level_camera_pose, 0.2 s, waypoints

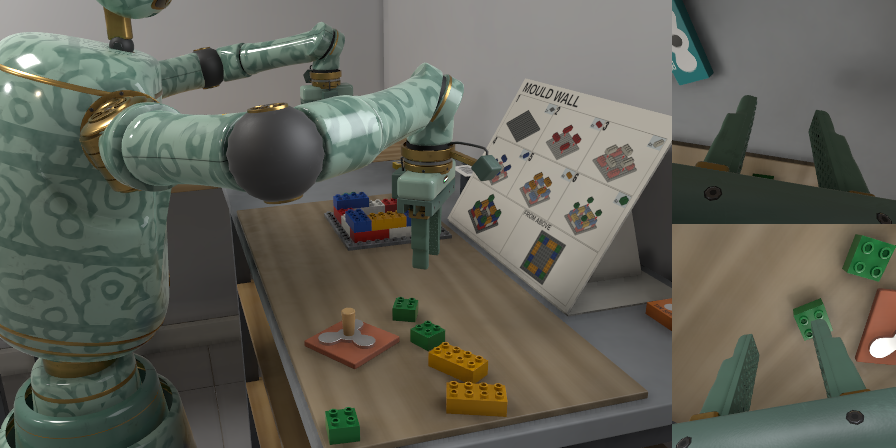R 111 360 870, 0 100 1, -41 1 -91, 41. L -28 347 1522, 1 100 -1, 97 -1 22, 41. Base. Camera 459, -1 34 94, 100 3 0
R528590467500600501459501409041 L493587630501600499597499522041 B500500500

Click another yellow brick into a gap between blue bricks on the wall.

R533595432499600500432499427041 L493587630500600500597500523041
